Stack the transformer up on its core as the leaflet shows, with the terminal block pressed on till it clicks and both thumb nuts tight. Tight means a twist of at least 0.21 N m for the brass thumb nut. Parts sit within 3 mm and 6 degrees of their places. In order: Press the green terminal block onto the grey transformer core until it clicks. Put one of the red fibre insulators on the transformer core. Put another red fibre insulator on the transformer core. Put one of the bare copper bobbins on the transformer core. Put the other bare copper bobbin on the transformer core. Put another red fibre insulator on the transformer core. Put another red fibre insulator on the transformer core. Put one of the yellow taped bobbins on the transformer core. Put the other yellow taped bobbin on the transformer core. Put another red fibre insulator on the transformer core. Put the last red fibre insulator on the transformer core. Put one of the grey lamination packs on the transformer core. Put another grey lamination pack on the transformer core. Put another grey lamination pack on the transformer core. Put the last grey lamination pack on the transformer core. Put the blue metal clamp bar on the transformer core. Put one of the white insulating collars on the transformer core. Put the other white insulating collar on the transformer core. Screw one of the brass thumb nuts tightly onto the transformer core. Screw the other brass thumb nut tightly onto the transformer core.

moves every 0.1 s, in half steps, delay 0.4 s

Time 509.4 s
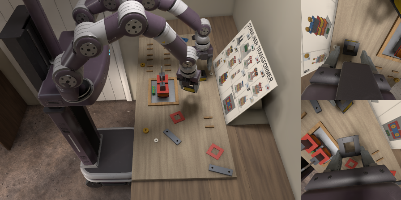C551 R526721443508598517592499460056e475612426 L547733483502599485401500489068e488638500

R422478515501472502500
R441516511502478503500
R469548505
R490560500
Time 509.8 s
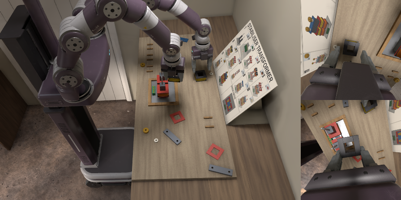C551 R508706446504598518599499483056e460597426 L547733483502599485401500489068e488638500

R497554500
R497538500
R497524500
R497512500
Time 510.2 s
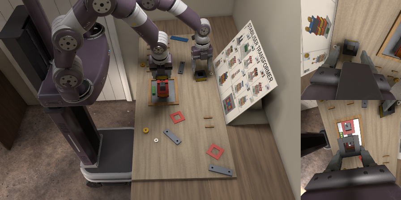C551 R497708449500598519600500499056e456595427 L547733483502599485401501489068e488638500

hold
hold
hold
hold
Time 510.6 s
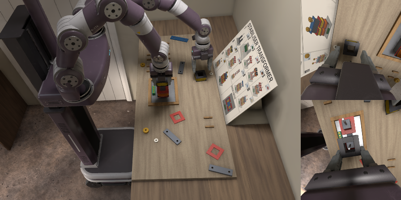C551 R496718449499598520600501499056e462601429 L547733483502599485401501489068e488638500

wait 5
R497500500502498499500 L497516500502502499500
R497504500 L496536501
R497506500 L496544501500502500500
R497506500 L497540500
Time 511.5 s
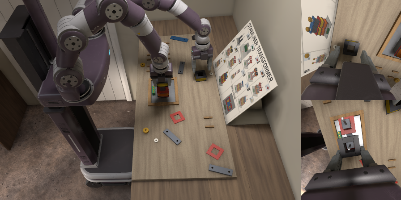C551 R497718449500598520600501499056e462602429 L547733483502599485401501489068e488638500

R497508500 L497532500
R499510498 L497522500
R499514498 L497510500
R497520500
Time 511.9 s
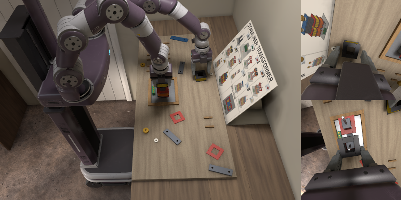C551 R496720449500598520600500500056e463602429 L547739483502599485400501490068e489643499

R496524501
R498524501
R497520500
R497512500
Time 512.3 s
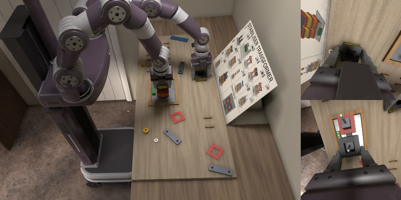C551 R497722449500598520600500500056e464604429 L547744483502599485400500491068e490647499

R499504498
hold
hold
hold
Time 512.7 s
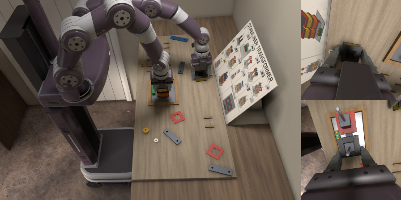C551 R496728449500598520600500500056e467609430 L547744483502599485400501490068e490647499

R498498501500500500512 L498498501500500500460
L498498501500500500460
L497498500500500500460
L497498500500500500490
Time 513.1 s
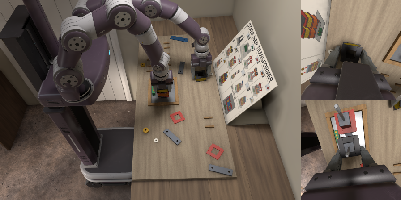C551 R496729448500598520600500500056e467609430 L547744483502599485400501490068e490647499

R497498500 L497498500500500500490
L497498500500500500490
R497490500e504492499 L494488499e500506500
R499474498 L492472499
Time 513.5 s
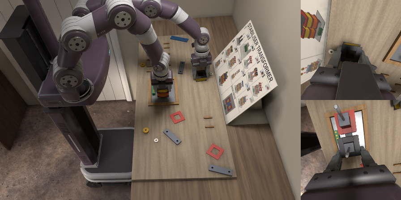C551 R497729449500598520600500500056e467609430 L547744483502599485400501491055e490647499

R506452488499498498500 L479448495
R514434472498492497500 L457430489500502500500
R529434452495484496500 L441418484502504499500
R545452430492476493500 L426418480500504500500
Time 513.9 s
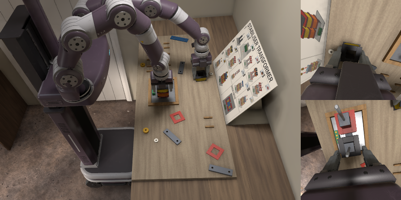C551 R496728449500598520600500500068e467608430 L547744483502599485400500490055e489647499

R559472418490470493500 L419422477500506503500
R564488411490468493500 L416426477500506503500
R564498408488468494500 L416428477500506503500
R564498408487468492500 L415428478
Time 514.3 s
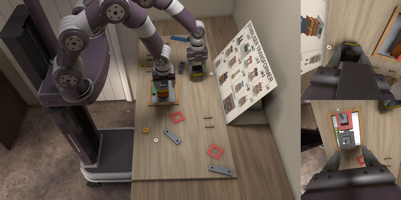C551 R500717443501598519600498506068e463600426 L539731481503599485400502492055e484631498

R563498410487470492500 L413428479500506503500
R563498410488470494500 L413428479501506502500
R563502410488468494500 L416444477501506502500
R564506411488468494500 L420474479
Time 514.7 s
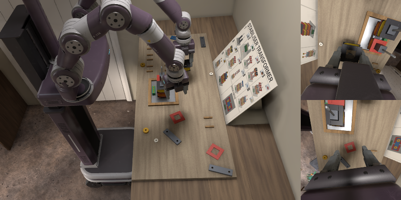C551 R511713427502599514597495525068e467602417 L525718477503599485400502495055e471612497

R564514411486468495500 L439512485500504503500
R562524412486468495500 L468546494
R560536419486468495500 L489562498
R556548424486470495500 L498556501
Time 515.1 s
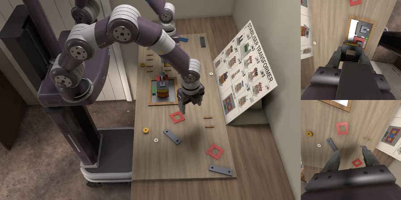C551 R525713408503600507588494547068e473608409 L507704472503599485400502498055e456598496

R546554434489474495500 L498540501
R537552446492482496500 L497524502
R526548461493490498500 L496510501
R517544473 L497502502
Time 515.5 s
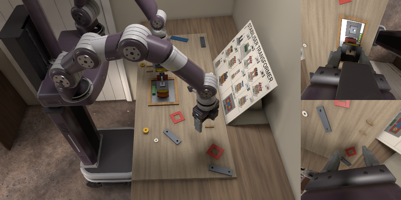C551 R538718390505600500575496566068e481621401 L497709469501599485400501501055e456600494

R511534485
R504524495
R500512500
R498504501
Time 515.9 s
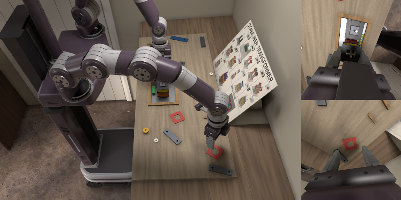C551 R548730376507600494563500578068e486636396 L497718469501599485400501501055e459604493

hold
hold
hold
hold
